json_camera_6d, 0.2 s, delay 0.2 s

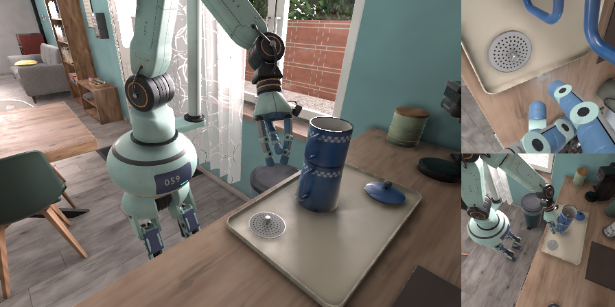R 107 7 608, 9 99 -7, 5 -7 -100, 30, tips 0 34 130, 13 12 155, -16 8 156. Base. Camera 463, 1 -88 -47
{"arm": {"position": [0.107, 0.007, 0.608], "rotation": [0.995, -0.086, 0.053, 0.047, -0.072, -0.996], "gripper": 0.030, "thumb": [0.000, 0.034, 0.130], "index": [0.013, 0.012, 0.155], "middle": [-0.016, 0.008, 0.156]}, "base": [0.000, 0.000, 0.000]}

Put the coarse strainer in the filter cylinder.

{"arm": {"position": [0.089, 0.095, 0.628], "rotation": [0.983, -0.095, 0.160, 0.144, -0.152, -0.978], "gripper": 0.030, "thumb": [0.000, 0.034, 0.130], "index": [0.013, 0.012, 0.155], "middle": [-0.015, 0.008, 0.155]}, "base": [0.000, 0.000, 0.000]}
